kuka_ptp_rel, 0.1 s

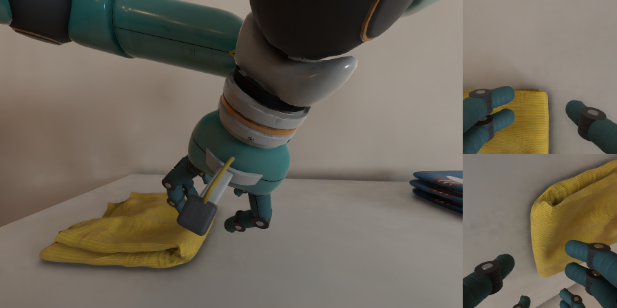R joints 129 39 -101 134 43 -68 59, 413 59 865, 54 36 -77, 3 90 44, 45, tips 0 -32 146, 12 31 146, -12 31 147. L joints 118 35 -89 101 -114 101 -6, 540 57 866, 46 39 -80, -2 -90 -44, 46, tips 0 32 145, 12 -31 146, -12 -31 146. Torso joints 390. Base. Head 6 9. Camera 189 9 974, 98 10 -15, 10 -100 0

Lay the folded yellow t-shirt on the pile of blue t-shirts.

R: PTP_REL {A1 -2.10, A2 -0.17, A3 -0.22, A4 0.06, A5 -3.87, A6 -0.36, A7 2.04}
L: PTP_REL {A1 1.26, A2 -1.31, A3 -2.85, A4 -1.00, A5 1.03, A6 -0.33, A7 0.41}
SET_torso({t1 1.7})
